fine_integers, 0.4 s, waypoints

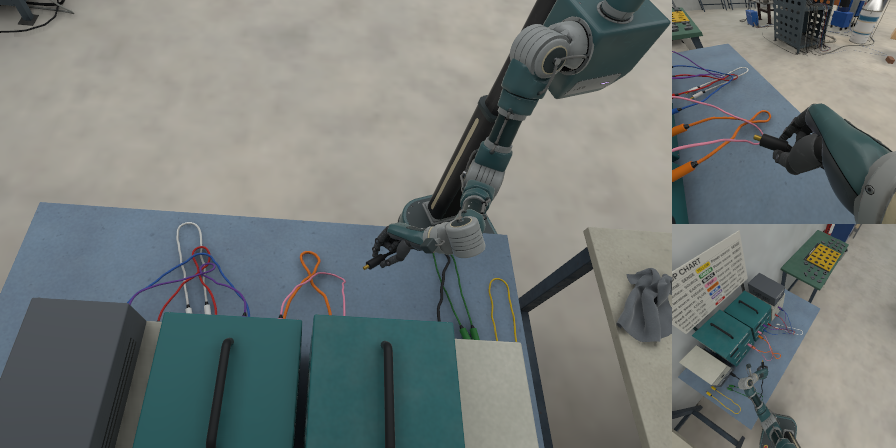R 323 -603 146, 17 -52 -84, -96 -29 -1, 6, tips 15 32 124, 15 62 125, 7 45 63, -10 43 56, -22 42 51. Base. Camera 689 -916 1108, -44 22 -87, 31 95 8
32284,-60313,14637,21891,-16338,6627,593,1544,3238,12413,1528,6194,12544,665,4467,6319,-1000,4309,5570,-2200,4216,5064,0,0,0

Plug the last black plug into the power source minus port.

36391,-59541,19742,25750,-11485,7621,0,1911,6600,10774,2257,2803,10866,661,4474,6319,-1012,4332,5557,-2163,4216,5054,1,-4,1
